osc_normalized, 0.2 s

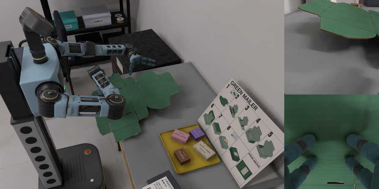R 352 35 799, 27 0 -96, -96 0 -27, 41, tips 19 -29 131, 19 28 131, -19 28 131, -19 -29 131. L 614 229 839, 24 -96 -14, -97 -24 0, 112, tips 19 93 114, 19 -94 113, -19 -94 113, -19 91 115. Base. Camera 239 -1083 1815, 20 72 -66, 96 -28 -2

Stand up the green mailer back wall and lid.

[-0.013, -0.002, 0.003, -0.010, -0.177, -0.001, 0.25, 0.000, 0.000, 0.000, 0.000, 0.006, 0.002, 0.000, 0.000, 0.000, 0.000, 0.000, 0.000, 0.000, 0.000, 0.000, 0.000, 0.000, 0.000, -1.00, 0.000, 0.000, 0.000, 0.000, 0.000, 0.000, 0.000, 0.000, 0.000, 0.000, 0.000, 0.000, 0.000, 0.000, 0.000]
